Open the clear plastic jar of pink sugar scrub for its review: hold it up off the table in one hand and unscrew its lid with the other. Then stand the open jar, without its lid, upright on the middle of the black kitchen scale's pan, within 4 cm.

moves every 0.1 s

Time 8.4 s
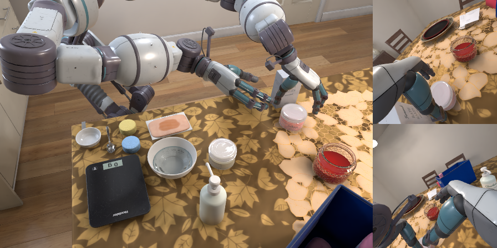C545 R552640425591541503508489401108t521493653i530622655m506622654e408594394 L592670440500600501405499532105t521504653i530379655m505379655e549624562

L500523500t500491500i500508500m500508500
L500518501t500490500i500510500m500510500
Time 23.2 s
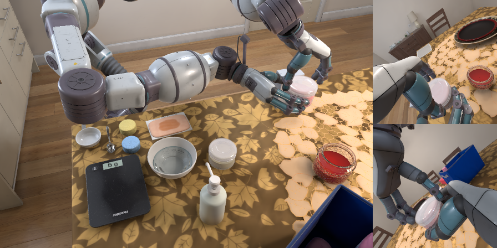C545 R581643422597526497498498400077t521508653i529605655m505605655e430624400 L584633425500600500405500468088t522496653i530388654m506388654e528589527

L499497500500508500500t500506500i500494500m500495500
L500498501500518500500t500504500i500496500e517496524
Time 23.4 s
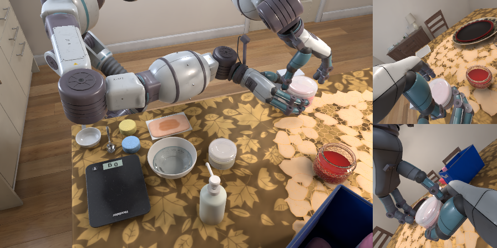C545 R581643422597526497498498400077t521508653i529605655m505605655e430624400 L584632425500600500404500473096t522500653i530384655m506385655e530589529

L500500501500531500500i500499500
L501501501500540501500t500499500i500501500e530502546
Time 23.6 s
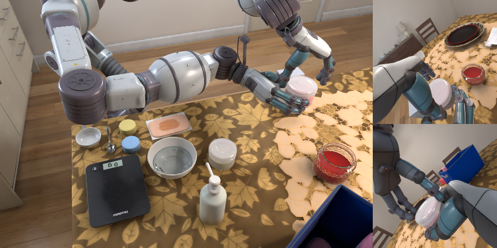C545 R581643422597526497498498400077t521508653i529605655m505605655e430624400 L584632425501600501400501494098t522502653i530383655m506384654e535588536

L500501501500544501500
L500500501500546501500e525510543
